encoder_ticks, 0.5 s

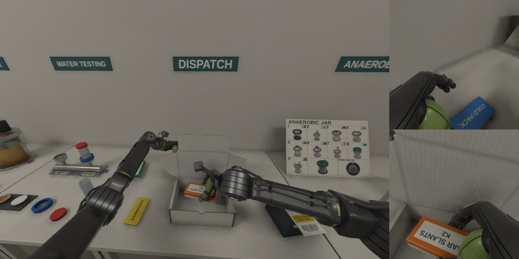R joints 82 19 -87 108 44 -71 102, 478 87 895, -1 42 -91, 100 1 -1, 50, tips 17 7 125, 24 72 125, 7 71 125, -10 43 56, -22 42 50. L joints 57 27 -20 52 77 -71 -3, 661 222 886, -9 -65 -75, -98 21 -6, 91, tips 15 6 124, 24 -99 125, 6 -100 125, -10 -40 66, -21 -39 60. Torso joints 341. Base. Camera 112 27 1340, 86 24 -44, 27 -96 0
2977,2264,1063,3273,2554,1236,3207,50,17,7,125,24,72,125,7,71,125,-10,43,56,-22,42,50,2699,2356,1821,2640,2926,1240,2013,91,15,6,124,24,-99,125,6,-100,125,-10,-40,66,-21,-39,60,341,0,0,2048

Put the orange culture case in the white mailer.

2904,2238,1008,3234,2451,1276,3245,35,18,31,123,23,63,124,6,59,121,-10,42,56,-21,41,51,2698,2355,1821,2640,2926,1241,2012,91,15,7,124,24,-100,125,6,-100,125,-10,-40,66,-21,-39,59,341,0,0,2048
